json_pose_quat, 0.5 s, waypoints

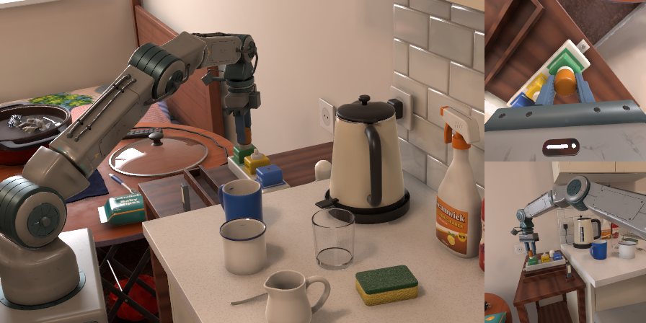R 578 442 80, 0 0 -100, 53 85 0, 33. Camera 166 -1399 814, 20 90 -39, 97 -24 -7
{"arm": {"position": [0.578, 0.442, 0.080], "rotation": [0.001, -0.278, -0.961, 0.001], "gripper": 0.033}}

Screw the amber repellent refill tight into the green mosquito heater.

{"arm": {"rotation": [0.000, -0.727, -0.686, -0.001], "gripper": 0.028}}
